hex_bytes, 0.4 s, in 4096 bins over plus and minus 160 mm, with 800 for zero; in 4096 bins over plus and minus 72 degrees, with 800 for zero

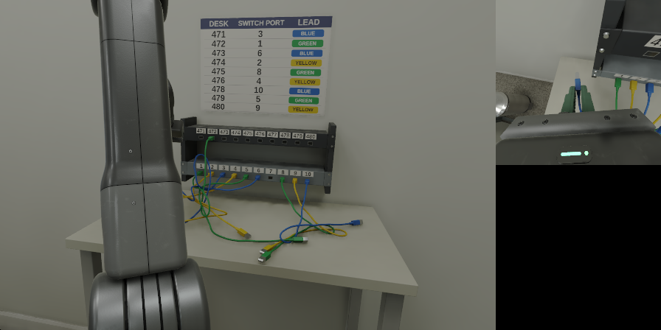R -246 177 918, -8 80 59, 100 4 8, 10. Base. Camera 1144, 1 22 98, 100 -3 0

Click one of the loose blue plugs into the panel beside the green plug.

89C86F6248687FC8CDFFF800800800
